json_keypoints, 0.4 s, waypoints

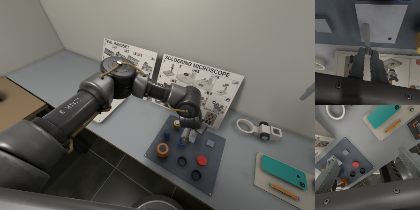R 391 -410 1170, 0 0 -100, -77 -64 0, 110. L 501 -143 861, 40 -31 -86, 61 79 0, 12. Base. Head 7 48. Camera 128 9 1425, 66 8 -75, 12 -99 0
{"right": {"points": [390.9, -409.7, 1289.5, 440.4, -368.1, 1169.3, 340.8, -451.7, 1169.7]}, "left": {"points": [452.6, -105.5, 964.1, 510.8, -129.9, 860.8, 491.0, -155.4, 860.7]}, "base": [0.0, 0.0, 0.000], "head": [0.120, 0.846]}

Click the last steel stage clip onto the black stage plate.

{"right": {"points": [390.7, -409.1, 1289.9, 440.2, -367.6, 1169.7, 340.6, -451.1, 1170.1]}, "left": {"points": [473.9, -24.2, 1020.0, 528.3, -53.3, 916.6, 515.8, -69.3, 916.5]}}
